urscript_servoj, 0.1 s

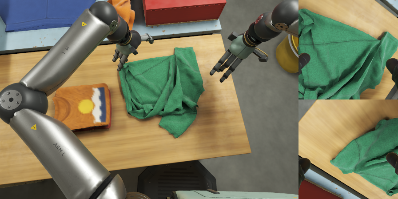R joints 106 25 -108 87 -69 15 3, 609 -95 178, 9 16 -98, -87 49 0, 108, tips 0 -64 145, 23 103 129, 0 62 147, -23 99 133. L joints 97 52 -94 92 -70 6 -106, 628 260 178, 24 -25 -94, 49 -80 34, 108, tips 0 64 145, 23 -99 132, 0 -62 147, -23 -102 129. Torso joints 705. Base. Camera 196 211 913, 30 0 -95, 3 -100 1
servoj([1.8556, 0.4391, -1.8843, 1.5210, -1.2022, 0.2541, 0.0540]) # right
rq_move(37) # right
set_thumb([0.000, -0.064, 0.145]) # right
set_index([0.023, 0.103, 0.129]) # right
set_middle([0.000, 0.062, 0.147]) # right
set_ring([-0.023, 0.099, 0.133]) # right
servoj([1.6891, 0.8992, -1.6474, 1.6037, -1.2296, 0.1033, -1.8492]) # left
rq_move(36) # left
set_thumb([0.000, 0.064, 0.145]) # left
set_index([0.023, -0.099, 0.132]) # left
set_middle([0.000, -0.062, 0.147]) # left
set_ring([-0.023, -0.102, 0.129]) # left
set_torso([0.705])
set_base([0.000, 0.000, 0.0000])

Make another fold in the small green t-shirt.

servoj([1.8468, 0.4498, -1.8603, 1.6000, -1.2267, 0.2187, 0.2381]) # right
rq_move(68) # right
set_thumb([0.000, -0.057, 0.145]) # right
set_middle([0.000, 0.052, 0.147]) # right
set_ring([-0.023, 0.102, 0.129]) # right
servoj([1.6896, 0.8384, -1.6538, 1.6090, -1.2396, 0.0672, -1.8311]) # left
rq_move(68) # left
set_thumb([0.000, 0.058, 0.145]) # left
set_index([0.023, -0.103, 0.128]) # left
set_middle([0.000, -0.051, 0.147]) # left
